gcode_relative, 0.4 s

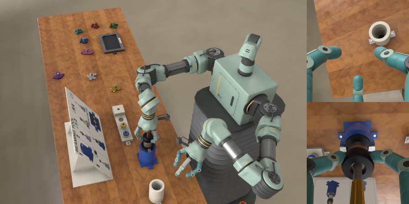R 516 -14 180, 0 0 -100, 66 76 0, 43, tips 0 -30 146, 26 14 146, -25 14 146. L 493 255 249, 60 5 -80, 1 -100 -6, 58, tips 0 37 147, 32 -19 147, -32 -18 147. Base. Camera 1001 939 1510, -33 -62 -71, -90 44 3

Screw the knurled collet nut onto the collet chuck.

T1 G91 G1 X0.0 Y0.1 Z-0.9 A0.0 B0.0 C0.0 S50.5
T1 M100 (thumb) -1.0 -31.0 12.1
T1 M100 (index) 34.6 22.7 18.4
T1 M100 (middle) -31.3 21.7 17.3
